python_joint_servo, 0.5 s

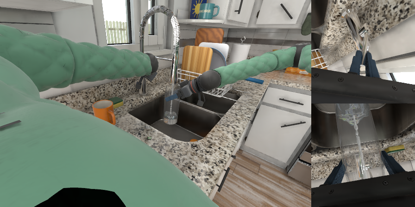R joints 96 69 -108 130 29 -51 75, 743 -288 60, 81 17 -56, -21 98 0, 81. L joints 99 15 -102 92 36 -39 35, 910 -245 152, 71 -56 -44, 70 44 57, 12. Torso joints 629. Camera 361 278 365, 58 -67 -46, -75 -66 2
right.servo_j([1.683, 1.202, -1.883, 2.273, 0.503, -0.887, 1.308])
right.gripper.move(0.081)
left.servo_j([1.722, 0.254, -1.789, 1.611, 0.625, -0.679, 0.610])
left.gripper.move(0.012)
torso.move(0.629)

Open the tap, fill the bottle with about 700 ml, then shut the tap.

right.servo_j([1.683, 1.202, -1.882, 2.274, 0.502, -0.887, 1.308])
right.gripper.move(0.060)
left.servo_j([1.721, 0.252, -1.788, 1.611, 0.613, -0.687, 0.613])
left.gripper.move(0.010)
